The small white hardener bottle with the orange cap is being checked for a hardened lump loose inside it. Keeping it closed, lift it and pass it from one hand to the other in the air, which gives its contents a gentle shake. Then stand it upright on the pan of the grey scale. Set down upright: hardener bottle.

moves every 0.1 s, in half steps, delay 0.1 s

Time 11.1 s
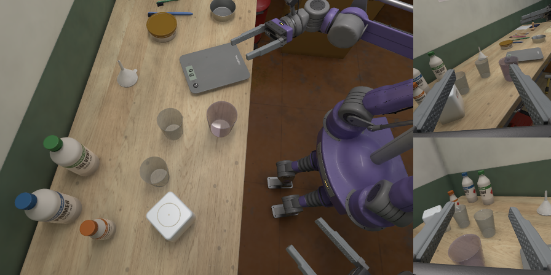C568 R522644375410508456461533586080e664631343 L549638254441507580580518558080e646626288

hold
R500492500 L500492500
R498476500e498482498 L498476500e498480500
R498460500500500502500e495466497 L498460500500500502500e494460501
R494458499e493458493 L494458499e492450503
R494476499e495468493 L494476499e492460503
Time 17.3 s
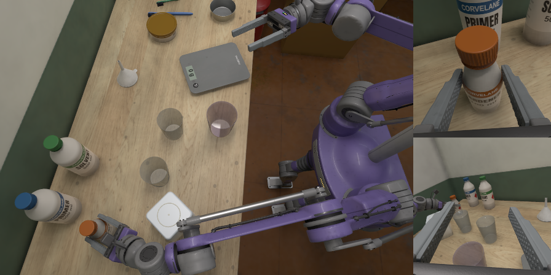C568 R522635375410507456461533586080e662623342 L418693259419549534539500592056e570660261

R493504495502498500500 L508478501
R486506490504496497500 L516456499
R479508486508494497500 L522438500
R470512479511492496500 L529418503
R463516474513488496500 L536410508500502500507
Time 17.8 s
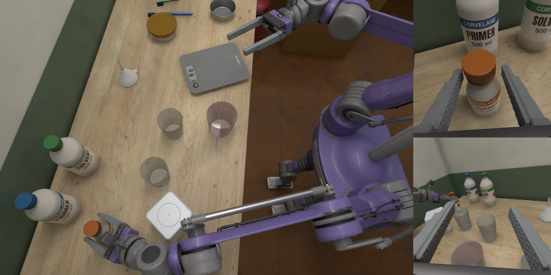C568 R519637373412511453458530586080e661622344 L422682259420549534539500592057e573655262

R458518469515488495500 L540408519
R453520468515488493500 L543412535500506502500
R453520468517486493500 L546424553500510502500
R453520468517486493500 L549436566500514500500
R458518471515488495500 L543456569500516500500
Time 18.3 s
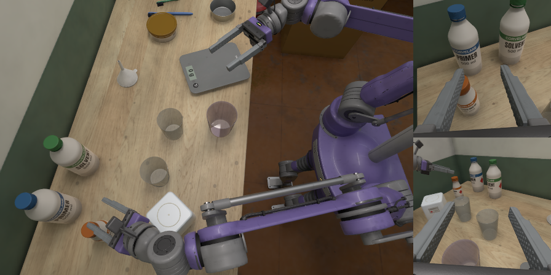C568 R507642364419523446449520584080e652618354 L434659268421549538544501590054e582642265

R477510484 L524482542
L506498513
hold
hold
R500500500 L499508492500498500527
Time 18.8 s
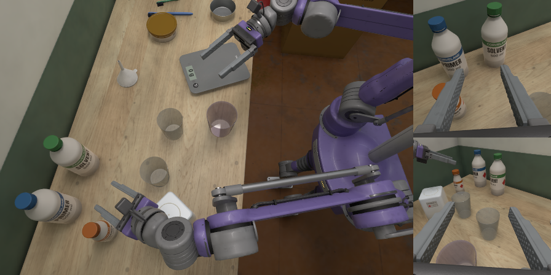C568 R502644361422527444446517583080e647617358 L438655276423549542549501587054e587637268

L499520482500496498500
L498538466500492498500
L497556450500490498500
L496570436499486496500
L497578429497484494500
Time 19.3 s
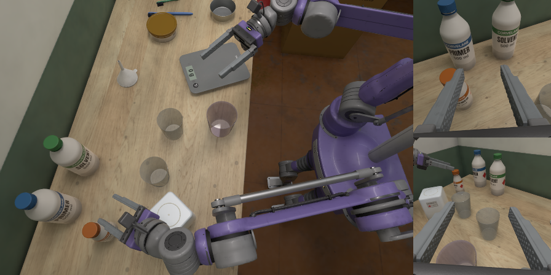C568 R502644361422527444446517583080e647617358 L438665267422550537543500590057e588636266

L496572434497486496500
L498562443499488496500
L499544460499490496500
L500528476
L498512490
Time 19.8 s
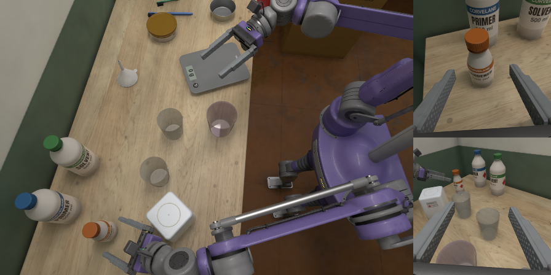C568 R502644361422527444446517583080e647617358 L437681253420553528532500595080e587638263

hold
L500500500
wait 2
L491504504
L479512508500498500500
L462526515
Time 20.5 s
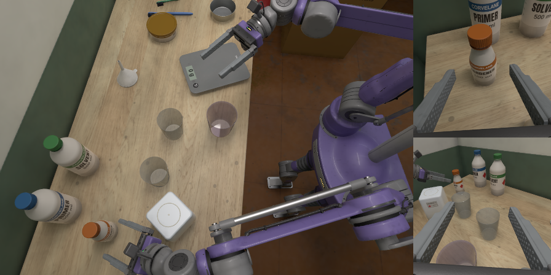C568 R502643361422527444446517583080e647617358 L436682252420553528532500595080e586639263

L449536520
L444536518
L450532517500500500492
R500500500 L464524513
L477516508
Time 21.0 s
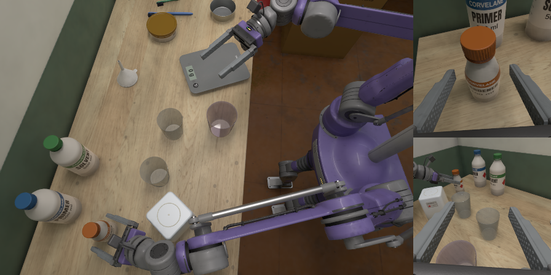C568 R502644361422527444446517583080e647617358 L423691257420553527532500595078e574653263

L487508504
L492504503
L496502503
hold
hold
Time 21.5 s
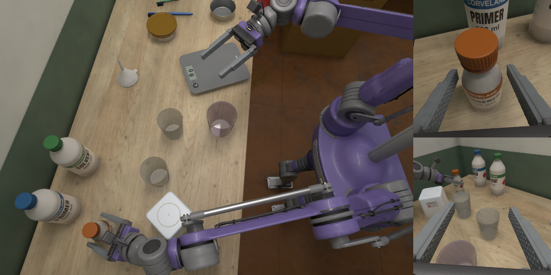C568 R502644361422527444446517583080e647617358 L420693258420553527532500595072e572656263

L500500500500500500481
hold
L498502500
hold
L500500500
hold
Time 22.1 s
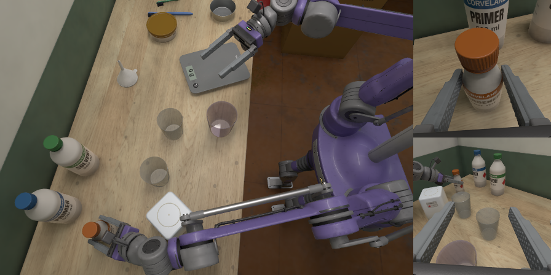C568 R502644361422527444446517583080e647617358 L420693258419553527532500595056e572656263

hold
hold
R500498502 L504490499
R501498504 L508476501
R503496506502500500500 L516454499
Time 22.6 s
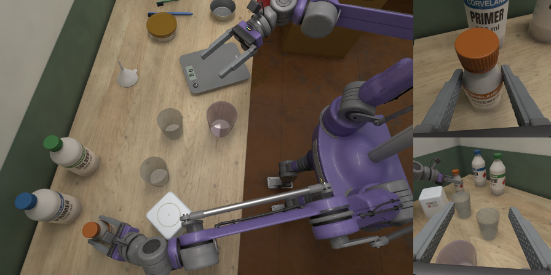C568 R502644361422527444446517583080e647617358 L420692258419553527532500595056e572655263

R504494509 L524432500
R506492513504500497500 L531414501
R507490515 L535404502
R507488517504500497500 L538400507
R510488521504500497500 L542402517
